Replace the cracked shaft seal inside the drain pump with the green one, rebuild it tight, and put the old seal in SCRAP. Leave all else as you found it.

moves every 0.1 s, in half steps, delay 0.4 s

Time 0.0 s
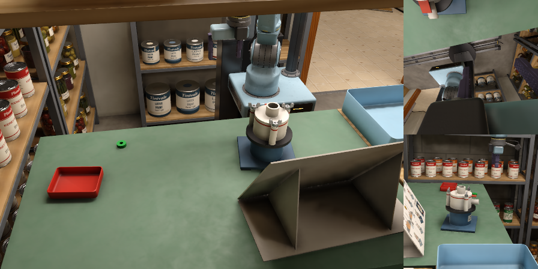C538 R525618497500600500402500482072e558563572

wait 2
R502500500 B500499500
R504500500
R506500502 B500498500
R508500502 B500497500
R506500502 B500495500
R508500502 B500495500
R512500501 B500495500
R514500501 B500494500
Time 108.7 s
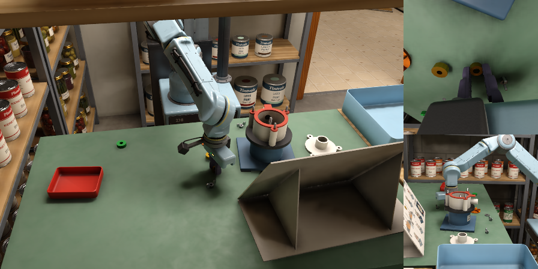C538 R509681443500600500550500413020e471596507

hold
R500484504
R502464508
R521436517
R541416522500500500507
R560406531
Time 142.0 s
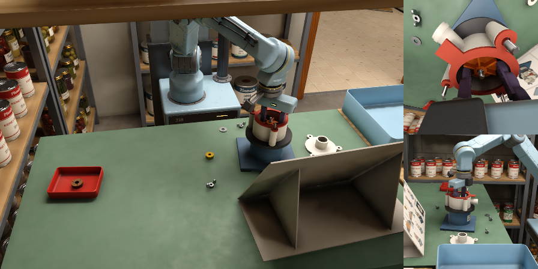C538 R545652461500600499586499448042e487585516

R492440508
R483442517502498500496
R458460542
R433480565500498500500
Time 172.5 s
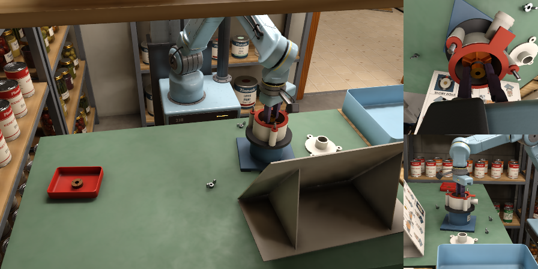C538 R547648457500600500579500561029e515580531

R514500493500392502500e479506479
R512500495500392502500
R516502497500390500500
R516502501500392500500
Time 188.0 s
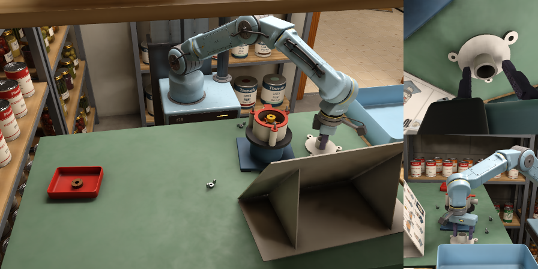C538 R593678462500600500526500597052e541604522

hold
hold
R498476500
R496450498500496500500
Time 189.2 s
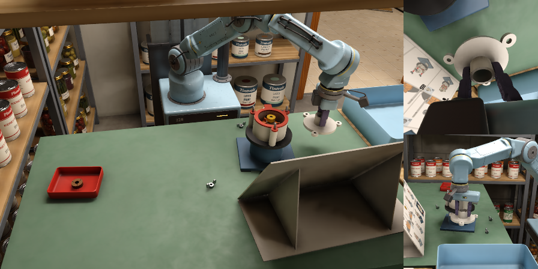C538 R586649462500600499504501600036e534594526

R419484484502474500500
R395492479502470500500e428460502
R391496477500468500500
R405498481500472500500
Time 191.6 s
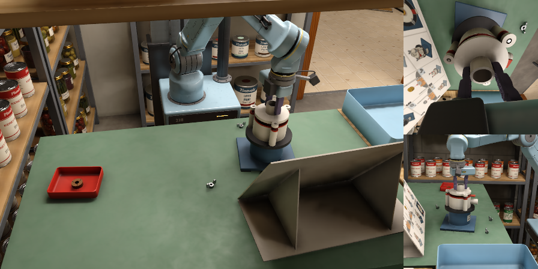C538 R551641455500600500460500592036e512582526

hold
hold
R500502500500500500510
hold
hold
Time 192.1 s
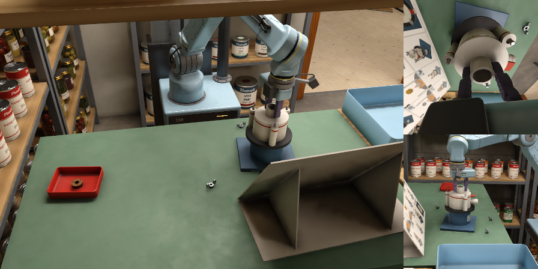C538 R551642455500600499460501592036e512582527

hold
hold
hold
R502488496
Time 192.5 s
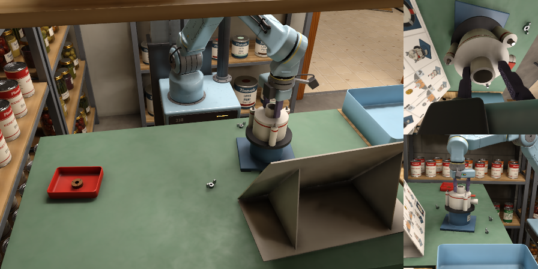C538 R551643455500600499460501592046e512582527

R502474492
R493464488
R481464483500498500484
R460484470500494500500
R442514455500490500500
R427542444502488500500
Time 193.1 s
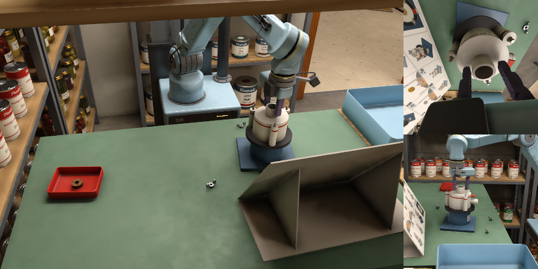C538 R551639454500600499460501592046e512582526

R423556442500486500500
R423564442500486500500
R425566444500488500500
R433562449500490500500
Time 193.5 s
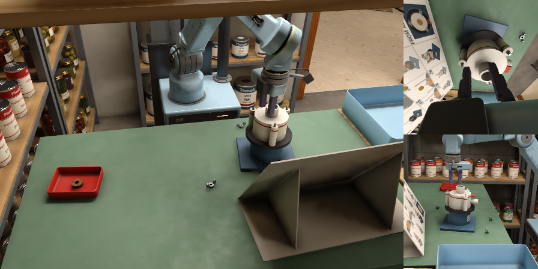C538 R541638446500600500455500589030e508585520

R442558459500490502500
R450564462498490502500
R452572462498490500500
R456566468500490500500
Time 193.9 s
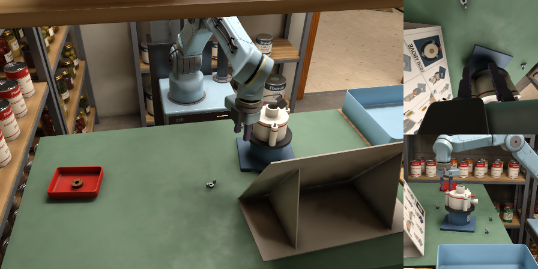C538 R525652433500600500447500585030e501593510

R465554474500492500500e475534471
R477536483500494500500
R486520491
R496508496
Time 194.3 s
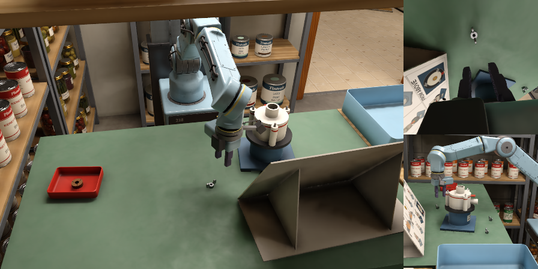C538 R513667425500600500440500580030e496600503

hold
hold
hold
hold
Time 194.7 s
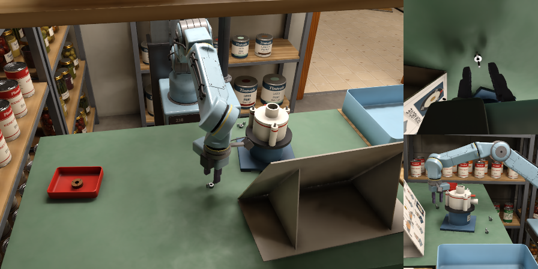C538 R509673422500600500437500578030e493604500

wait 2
R500514500
R500528500500498500500
R498532502
R496528504
R494520506
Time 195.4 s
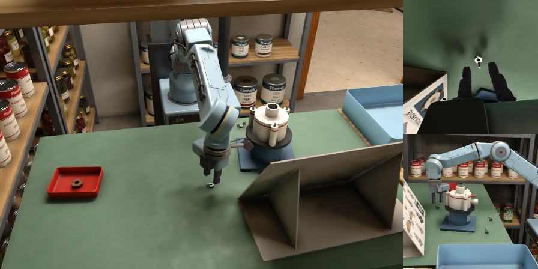C538 R509674422500600500438500578030e494604500

R494512506500500500470
R494504506
hold
hold
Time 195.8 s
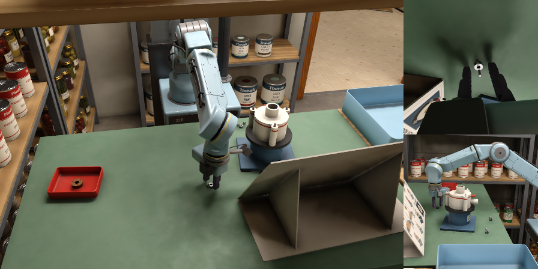C538 R508681423500600500437500578030e493605499

hold
hold
hold
R502478502
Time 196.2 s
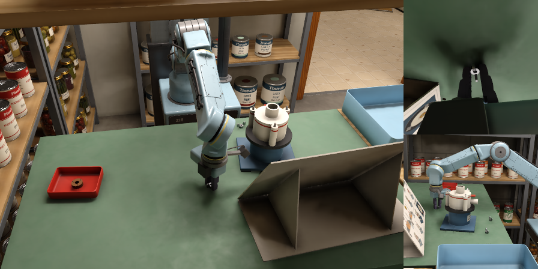C538 R508681423500600500437500578014e493605500

R508452504500498500500
R527426513500490500500
R547410522500482500500
R562404531500480500500
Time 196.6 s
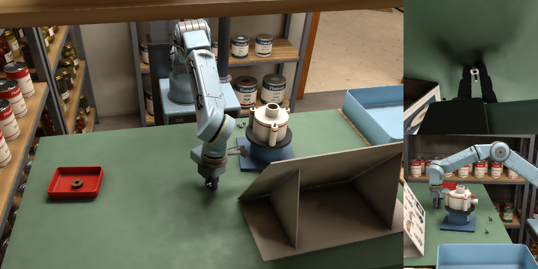C538 R508681423500600500437500578014e493604500

R570408535500478500500
R578418538500476500500
R586422542500476500500
R592432543502476500500
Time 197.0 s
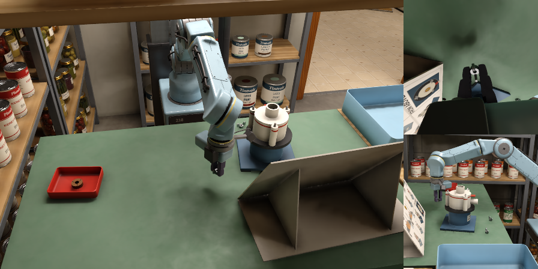C538 R515664427500600499430500571014e497596506

R594442543502476500500
R582460538500480500500
R566474533500486500500
R543488522500490500500
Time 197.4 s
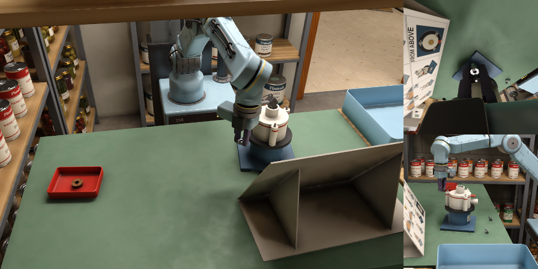C538 R532646436500600499419500558014e505591513

R523496511500494500500
R508500504
hold
hold
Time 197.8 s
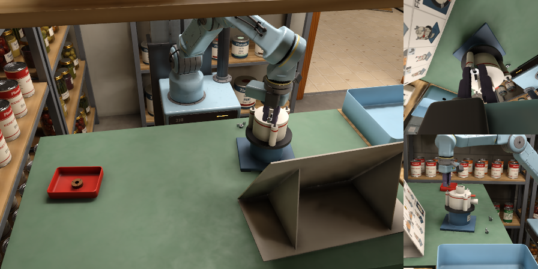C538 R549638444500600500411500546014e512590516

R500500500
hold
hold
hold
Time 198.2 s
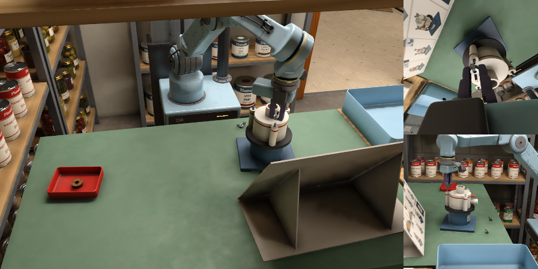C538 R551638444500600500411500545014e512590517

R500506500
R500512498
R500516498
R500518500
R500516500
R500512500
R500508500
hold
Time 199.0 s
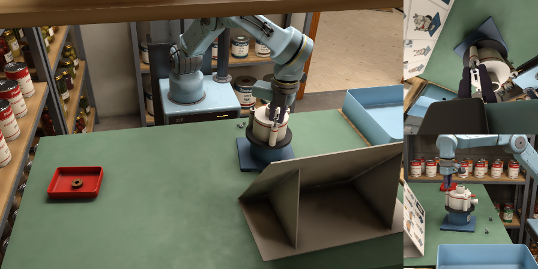C538 R551641444500600500411500545014e512590516

hold
R502500500500500500518
hold
hold
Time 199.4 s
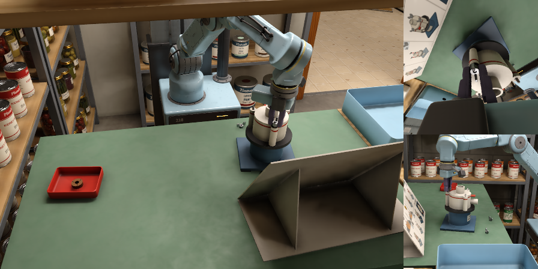C538 R551643444500600500411500545014e512590516

hold
hold
hold
R500500498
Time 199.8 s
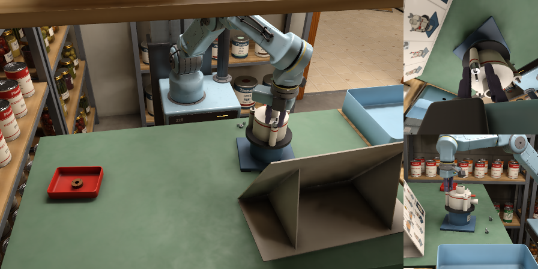C538 R551643444500600500411500545032e512590516

R502500492
R493502486
R477502481
R464500492
R463500516
R476500537e470460532
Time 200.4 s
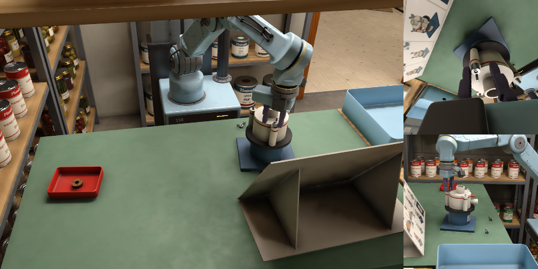C538 R551643443500600500411500545032e512592515

R498500546
R526500539
R547498520
R544498490
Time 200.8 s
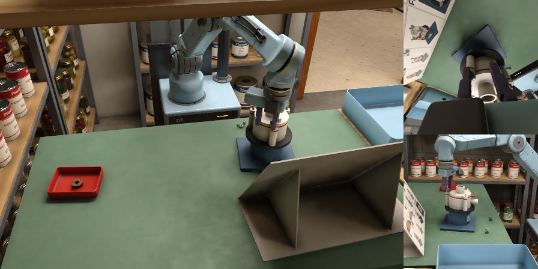C538 R545643444500600500411500545032e507587518

R528500463
R502500454
R472502457
R457500482
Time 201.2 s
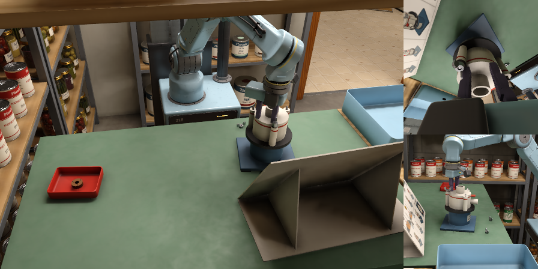C538 R550643449500600500411500545032e510587519

R459502512
R474500535
R500498548
R526498539
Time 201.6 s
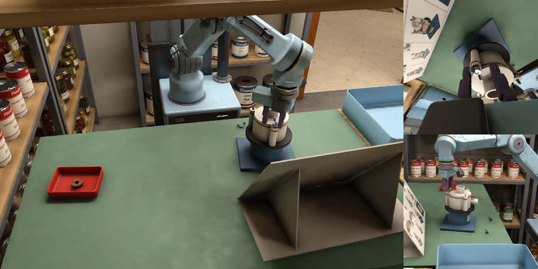C538 R549643441500600500411500545032e510591514

R545498518
R544500490
R528502465
R502502454
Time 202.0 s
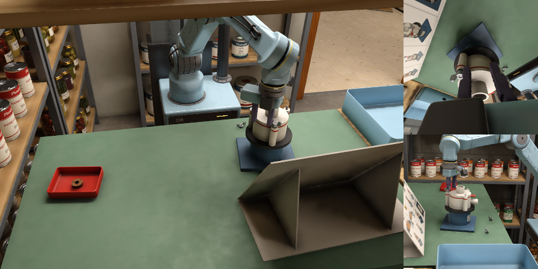C538 R546643449500600500411500545032e507584521

R472502457
R457500480
R456500510
R474498535
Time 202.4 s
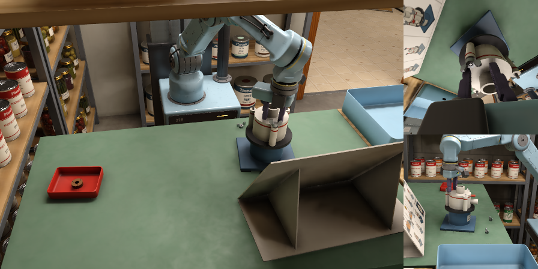C538 R552643444500600500411500545032e512591516

R498498548
R526500541
R545500520
R543500488
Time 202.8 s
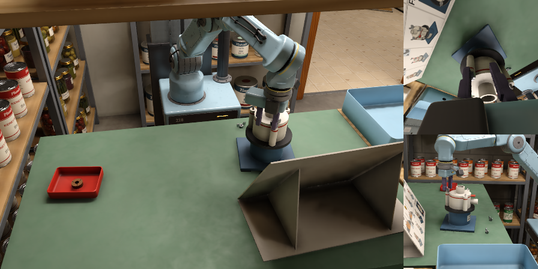C538 R544643445500600500411500545032e507587518

R528500463
R502500454
R470502459
R457500482
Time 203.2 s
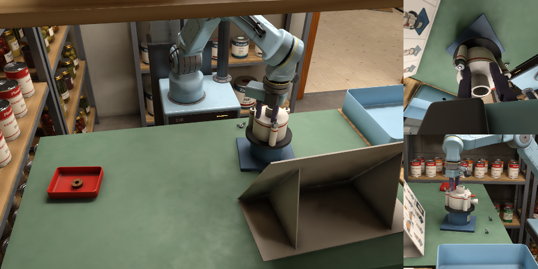C538 R550643449500600500411500545032e511587519

R458500510
R474500535e468458532
R498500548
R526500539
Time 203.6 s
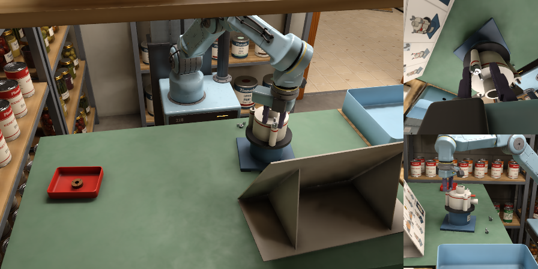C538 R549643442500600500411500545032e510591515

R545498520
R542500490
R524500465
R506502460
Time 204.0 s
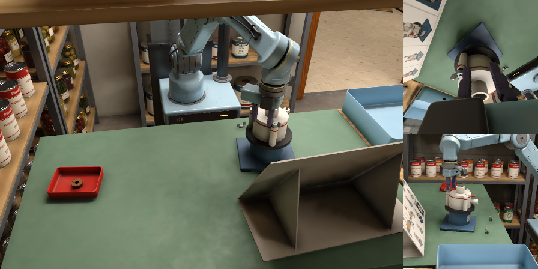C538 R545643448500600500411500545032e507584521

R492502466
R493502486498498500493
R498504504
R501504510500500500470
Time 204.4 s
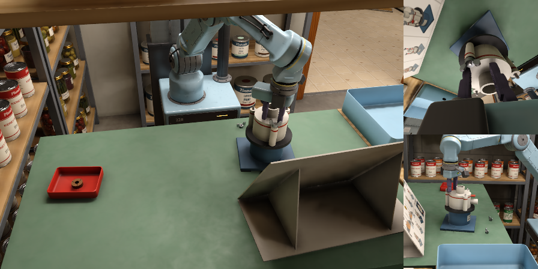C538 R552643446500600500411500545032e512590516

hold
R500500502
hold
hold
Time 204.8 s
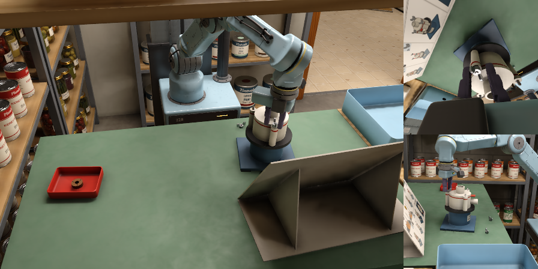C538 R551644444500600500410500544023e511590516

hold
R500500498500542498500
R498500496500584498500
R496500496500598500500
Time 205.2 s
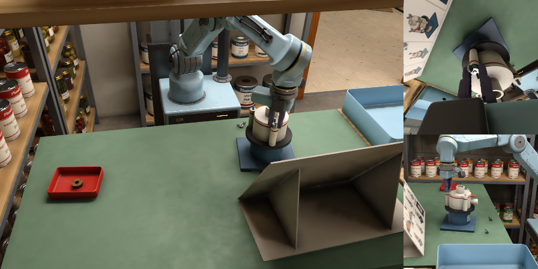C538 R551644444500600500411500545013e511590516

R496500496498598500500
R496500498498598500500
R496500498498600498500
R496500500498600498500
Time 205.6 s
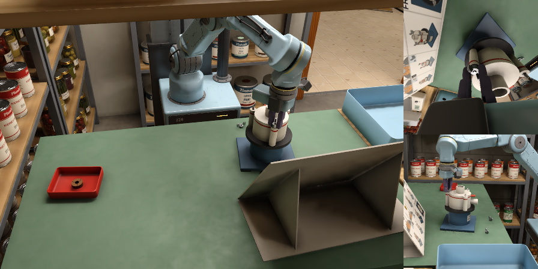C538 R550644444500600500435500576013e513590516

R496498500498592500500
R496498500500558500500
R498498500500522500500
hold
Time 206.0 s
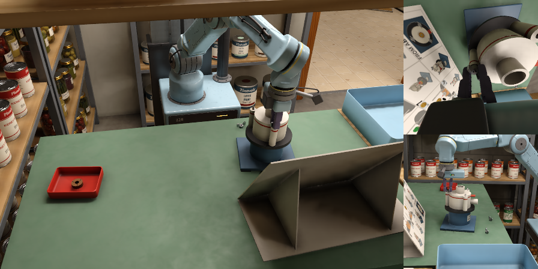C538 R549644443500600500513500599013e516590518

hold
hold
hold
R498498500
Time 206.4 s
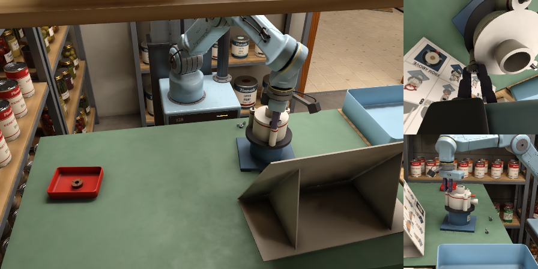C538 R549644444500600500536500593013e517590519

hold
hold
R498496500500504500510
hold
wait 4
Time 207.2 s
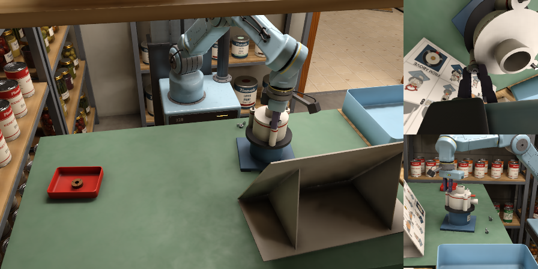C538 R548644443500600500538500593022e517590519

R498486496
R498470494
R502454508500496500500
R513448529500490500500
R531462565500480500500e494458548
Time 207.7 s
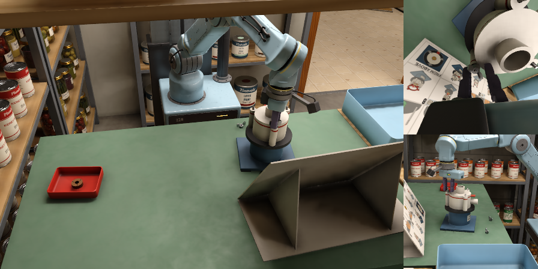C538 R548643443500600500538500592024e517590519

R547490592500472500506
R554504609500466500500
R554512609500464500500
R545524592500466500500
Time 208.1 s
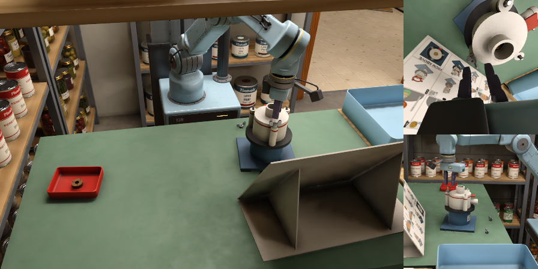C538 R551633450500600500531500595024e517585524

R536538574500470500500
R527560555502472500500
R522580547502470500500
R520602539500470500500
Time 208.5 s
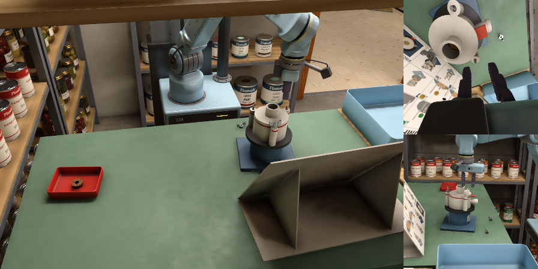C538 R561635470500600499508501600030e516575539

R518612537500472500500
R516604531500476500500
R511584521500484500500
R505558512500490500500
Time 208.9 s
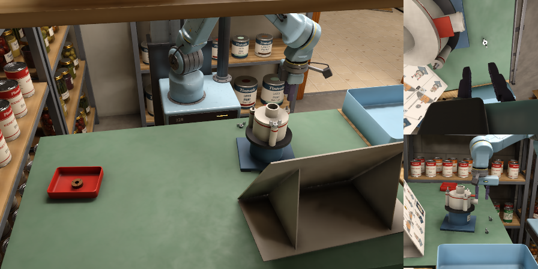C538 R568653483500600499483501599030e517574542

R502532506
R500510502500498500500
R500502500
hold
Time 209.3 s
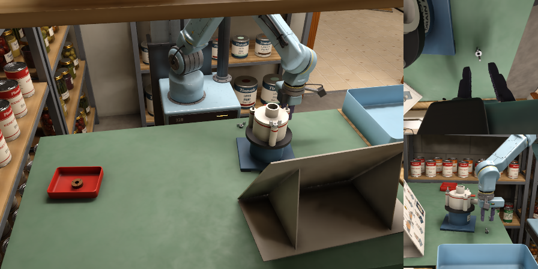C538 R570671488500600499471501596030e522578539

hold
hold
hold
hold
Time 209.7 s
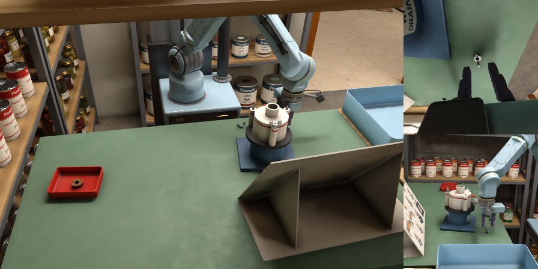C538 R570673488500600499469501595030e522578539

hold
hold
R502502500
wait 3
R498514498502496500500
R498528496502494500500
R496532500
R498530506
